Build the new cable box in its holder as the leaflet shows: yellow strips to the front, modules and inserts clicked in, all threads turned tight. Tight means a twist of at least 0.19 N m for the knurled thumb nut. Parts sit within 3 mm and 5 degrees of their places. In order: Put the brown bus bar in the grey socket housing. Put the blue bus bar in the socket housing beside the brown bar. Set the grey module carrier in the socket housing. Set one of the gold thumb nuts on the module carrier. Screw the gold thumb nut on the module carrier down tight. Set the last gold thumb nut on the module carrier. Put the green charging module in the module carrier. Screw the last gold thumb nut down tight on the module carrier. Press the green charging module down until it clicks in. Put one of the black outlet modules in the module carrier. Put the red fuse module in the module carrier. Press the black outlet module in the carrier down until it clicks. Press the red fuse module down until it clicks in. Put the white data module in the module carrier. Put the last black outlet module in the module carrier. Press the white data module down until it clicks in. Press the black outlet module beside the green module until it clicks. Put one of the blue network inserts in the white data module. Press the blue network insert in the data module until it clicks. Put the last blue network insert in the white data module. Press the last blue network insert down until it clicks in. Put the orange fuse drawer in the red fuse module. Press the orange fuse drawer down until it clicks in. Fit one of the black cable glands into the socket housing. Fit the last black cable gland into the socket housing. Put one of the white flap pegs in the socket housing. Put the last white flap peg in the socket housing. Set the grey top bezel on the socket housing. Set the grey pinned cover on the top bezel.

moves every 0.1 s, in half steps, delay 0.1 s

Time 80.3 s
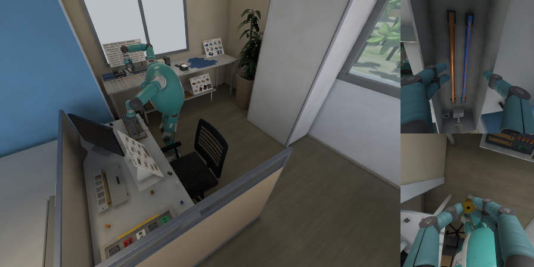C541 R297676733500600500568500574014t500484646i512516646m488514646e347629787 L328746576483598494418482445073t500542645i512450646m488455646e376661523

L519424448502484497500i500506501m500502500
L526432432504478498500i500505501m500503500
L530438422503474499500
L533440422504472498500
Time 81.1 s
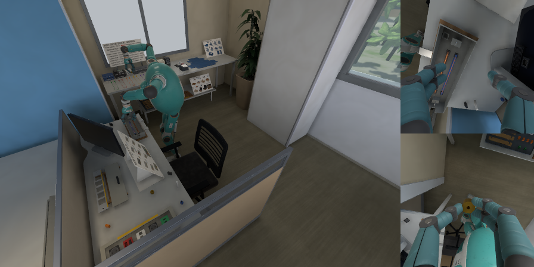C541 R297676733500600500568500574014t500484646i512516646m488514646e347629787 L340716547487599493443487419077t500547645i512454647m488454646e410636521

L537444422503474499500
L538444420503474499500
L541444420503474499500
L543446421503474499500e546492520
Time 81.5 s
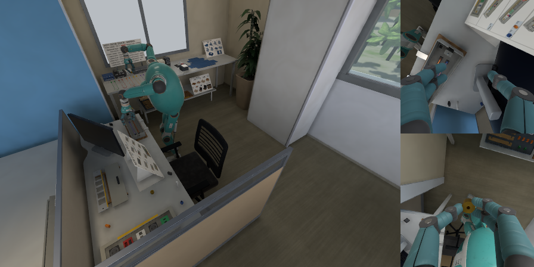C541 R297676733500600500568500574014t500484646i512516646m488514646e347629787 L348703529489599493460489409076t500547645i512454647m488454646e426629527

L542446422503474499500
L540448421503476499500
L541450420503476499500
L543448421502476501500
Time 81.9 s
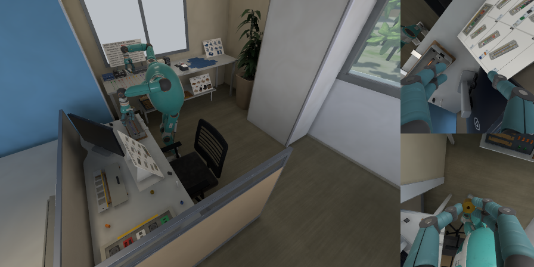C541 R297676733500600500568500574014t500484646i512516646m488514646e347629787 L357691511490599494478492403076t500547645i512454647m488454646e435627531

L543448421502474501500
L543450421502474501500
L541452424501478498500e498506496
L534460439501482498500
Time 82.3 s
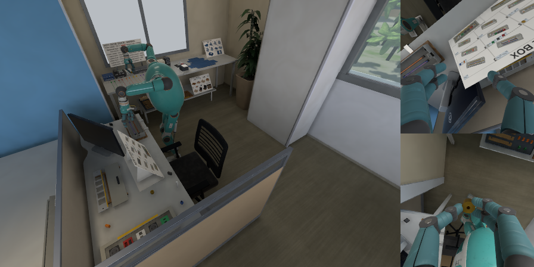C541 R297676733500600500568500574014t500484646i512516646m488514646e347629787 L366680494490599494497493400076t500547645i512454647m488454646e437626533

L524472456500486500500
L513488478
L504496493498498499500
hold
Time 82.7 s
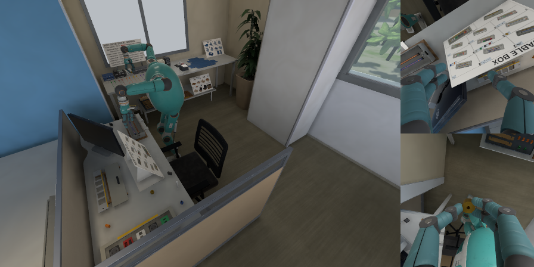C541 R297676733500600500568500574014t500484646i512516646m488514646e347629787 L370674486491599493505494400076t500547645i512454647m488454646e436627532

hold
hold
B502503497
B504509492
B508515486
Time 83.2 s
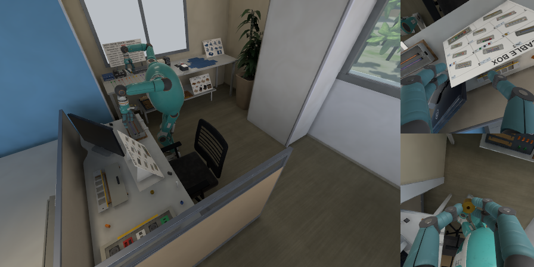C541 R297676733500600500568500573014t500484646i512516646m488514646e347629786 L370674485491599493505493400076t500547645i512454647m488454646e436627531

B511521481
B514526477
Rt500512495i500491497m500493497 B516529474
B518531471
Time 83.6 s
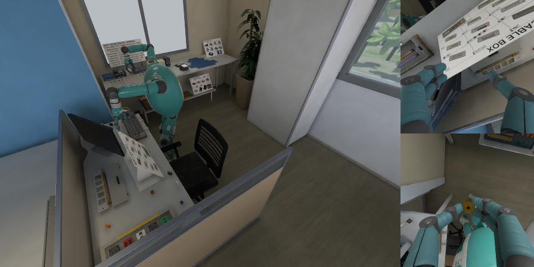C541 R300676728500600500572500569014t500484646i512516646m488514646e353629779 L358674477491599493500493400076t500547645i512454647m488454646e427627519

B519533469
B519533469
B518533469
B517532470
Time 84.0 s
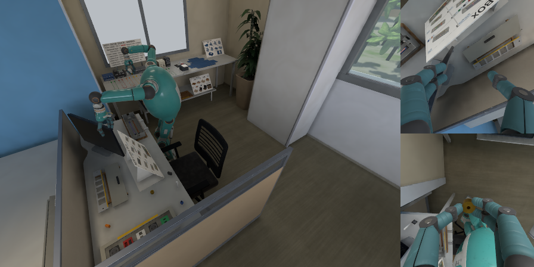C541 R302676720500600500578500563014t500485645i512516646m488515646e360629766 L337674465490599494490493401076t500547645i512454647m488454646e410627501

B516528474
B514524477
B511520481
B507514487
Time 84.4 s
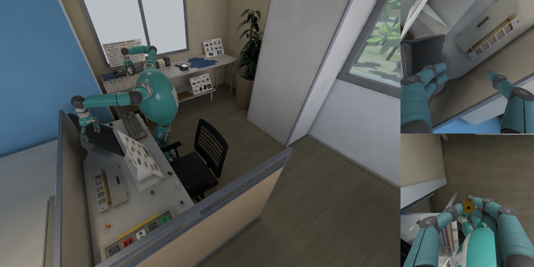C541 R305676713500600500583500556014t500485645i512516646m488515646e366629754 L318675456490599495482494402076t500547645i512454647m488454646e393627486

B504508492
hold
hold
hold
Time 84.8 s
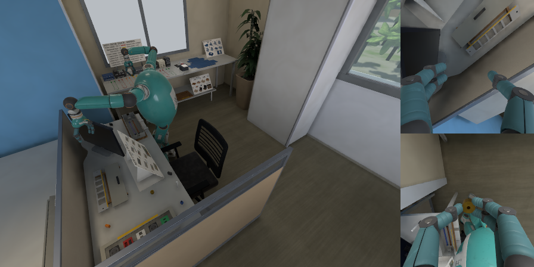C541 R305676711500600500585500553014t500485645i512516646m488515646e368629750 L311674453490599496479494402076t500547645i512454647m488454646e387627481

hold
hold
L499526486500492500500
L499554474501482503500
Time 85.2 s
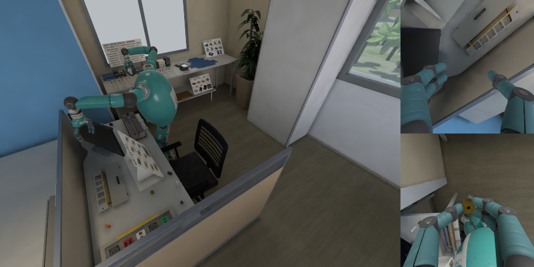C541 R305676711500600500585500553014t500485645i512516646m488515646e368629750 L312674454490599496479493402076t500547645i512454647m488454646e388627481

L498576464500476504500
L499588455500472504500
L498596452501470505500
L499598451501468505500
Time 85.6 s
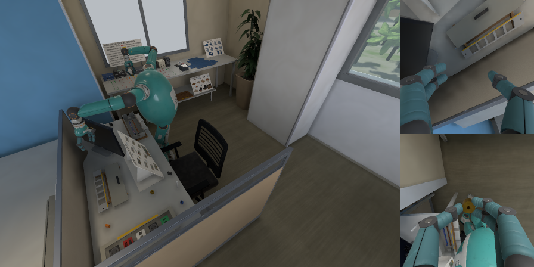C541 R305676711500600500585500553014t500485645i512516646m488515646e368629750 L311690446488599494497494400076t500547645i512454647m488454646e386627481

L498598452501468505500
L498596452501468505500
L498598452501470505500
L498598452502470504500
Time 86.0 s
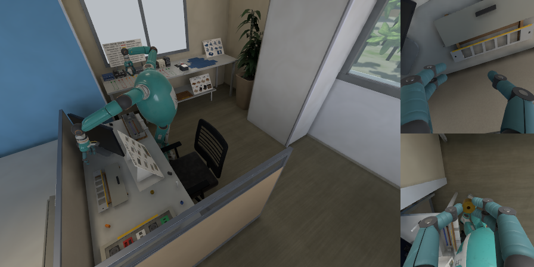C541 R305676711500600500585500553014t500485645i512516646m488515646e368629750 L311712435487599493522496402076t500547645i512454647m488454646e378631478

L498596452502468504500
L497596454501470505500
L498590464500476504500
L499584474501484503500
